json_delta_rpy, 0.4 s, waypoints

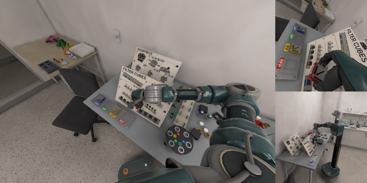R 439 -98 167, 0 0 -100, 95 31 0, 46, tips 14 15 125, 23 76 125, 7 76 125, -10 43 56, -22 42 51. Base. Head -14 51. Camera 127 -23 679, 61 -15 -78, -24 -97 0

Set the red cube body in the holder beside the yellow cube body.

{"arm": {"position": {"x": -1.7, "y": 63.0, "z": -5.1}, "rotation": {"roll": 0.2, "pitch": 0.1, "yaw": 8.9}, "grip": 0.33, "thumb": {"thumb_x": 1.5, "thumb_y": 26.0, "thumb_z": -5.0}, "index": {"index_x": -1.3, "index_y": -13.6, "index_z": -2.8}, "middle": {"middle_x": -1.0, "middle_y": -11.2, "middle_z": -3.3}, "ring": {"ring_x": -0.1, "ring_y": 0.2, "ring_z": -0.1}, "little": {"little_x": 1.1, "little_y": -1.8, "little_z": 1.4}}, "base": {"forward": 0.0, "left": 0.4, "turn_left": 0.0}}
